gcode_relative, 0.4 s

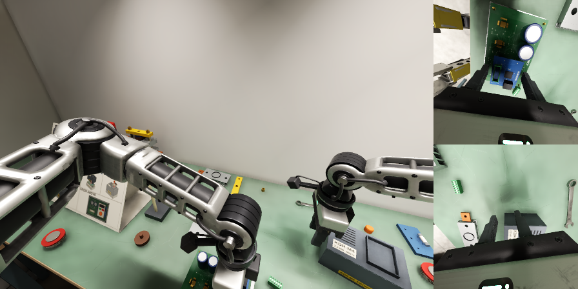R 442 -185 102, 0 1 -100, 98 -18 0, 37. L 298 17 87, 0 0 -100, 99 -15 0, 71. Base. Camera 129 18 523, 85 17 -50, 19 -98 0

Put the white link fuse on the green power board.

T1 G91 G1 X20.0 Y-67.8 Z14.5 A3.2 B-1.5 C-16.6 S20.3
T2 G91 G1 X27.9 Y32.1 Z35.2 A-0.1 B-0.1 C5.6 S70.6
